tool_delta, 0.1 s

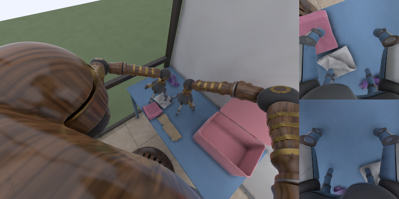R 292 858 467, 7 100 -4, -86 8 50, 190, tips 0 -105 179, 105 0 179, 0 105 179, -105 0 179. L 53 808 561, -18 98 10, -85 -21 49, 190, tips 0 105 179, 105 0 179, 0 -105 179, -105 0 179. Base. Head 35 58. Camera 1683, 0 85 53, 100 0 0

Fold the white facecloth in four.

R500500501501500500499t500500500i500500500m499499501r500500500 L503491506500500500499t500501500i500500500m500501500r500500500 B500500500 E499500
